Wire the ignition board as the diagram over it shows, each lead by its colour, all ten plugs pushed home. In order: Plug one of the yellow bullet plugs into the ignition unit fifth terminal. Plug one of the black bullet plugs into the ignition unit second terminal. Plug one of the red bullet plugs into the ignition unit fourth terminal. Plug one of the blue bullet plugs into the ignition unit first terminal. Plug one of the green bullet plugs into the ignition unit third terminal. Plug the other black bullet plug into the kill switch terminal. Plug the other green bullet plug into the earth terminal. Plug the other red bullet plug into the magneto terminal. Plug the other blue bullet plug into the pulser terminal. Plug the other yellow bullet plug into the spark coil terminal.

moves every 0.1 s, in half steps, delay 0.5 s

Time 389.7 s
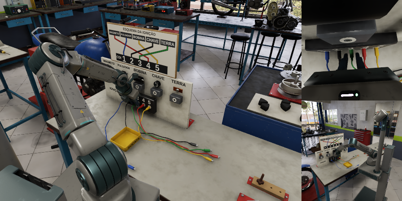C533 R472660492526589539583500444024e415562407

hold
R499492496
R497484490500500500503
R500472481500502500500
R507468470500506500505
R528472455498514501500
R547482443498522501500e495486483
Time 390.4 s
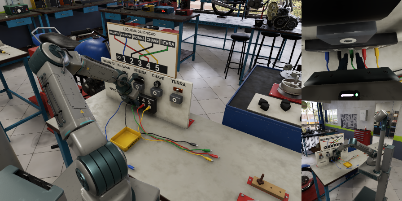C533 R472660492526589538583500444024e415563407

R571496433498528501500e502490493
R586508426500532500503e512494505
R596514425500536500500e521496514
R596512427501536502500e525500519
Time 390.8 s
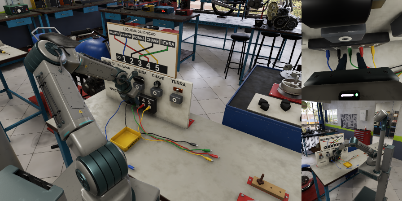C533 R473655487527589538581500442030e414558402

R595512430498536501500e529502524
R595514430498534501503e533504529
R597514429498534501500e538506534
R596514427500536500500e543508535
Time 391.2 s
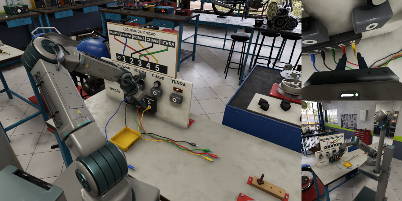C533 R487654474534589531568500427033e416556402

R595514430500536500500e547512535
R593514430500534500500e550514539
R593512430499534503500e555516539
R589512431499534503500e558516538
